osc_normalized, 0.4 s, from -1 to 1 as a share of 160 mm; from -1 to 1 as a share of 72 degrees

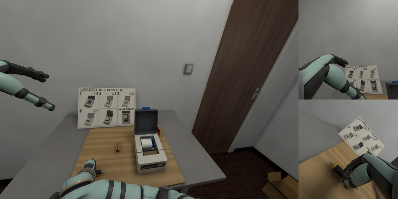R 551 -45 833, 26 -10 -96, 90 -35 28, 11, tips 13 29 104, 18 52 105, 3 52 105. L 476 9 1266, 37 -70 -61, -91 -13 -40, 81, tips 13 10 103, 18 -89 104, 3 -89 105. Base. Camera 163 -50 1367, 74 -53 -41, -54 -84 9

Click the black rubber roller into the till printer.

[-0.011, -0.033, 0.121, 0.002, 0.003, 0.000, 1.00, 0.000, 0.000, 0.000, 0.000, 0.000, 0.000, 0.000, 0.000, 0.000, 0.000, 0.000, 0.000, 0.000, 0.000, 0.000, -1.00, 0.000, 0.000, 0.000, 0.000, 0.000, 0.000, 0.000, 0.000, 0.000, 0.000, 0.000, 0.000]
